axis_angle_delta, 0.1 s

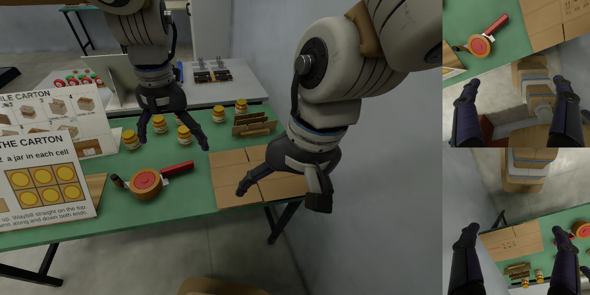R 276 -68 319, 0 0 -100, 0 100 0, 126, tips 0 -74 146, 0 74 147. L 373 168 325, 0 0 -100, 0 -100 0, 126, tips 0 75 146, 0 -74 147. Base. Camera 99 13 616, 68 11 -72, 16 -99 0

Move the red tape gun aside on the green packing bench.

right position: 0.1 0.0 0.0
left position: 0.1 0.0 0.0
base: 3.7 0.2 1.7
